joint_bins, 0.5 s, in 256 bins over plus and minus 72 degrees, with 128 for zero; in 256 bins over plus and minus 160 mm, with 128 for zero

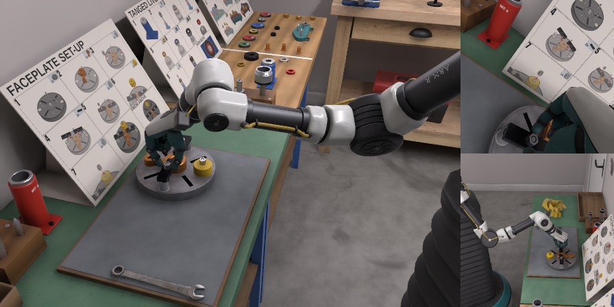R joints 18 30 89 12 -74 29, 515 -468 87, 0 0 -100, 87 -50 0, 10, tips 15 29 124, 15 65 126, 7 44 74, -10 40 66, -22 39 59. Torso joints 428. Base. Camera 520 268 633, -15 -80 -58, -98 19 0

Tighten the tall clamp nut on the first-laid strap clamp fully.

127 129 129 130 129 127 8 129 131 128 129 124 129 128 128 128 128 128 128 128 128 128 128 128 128 128
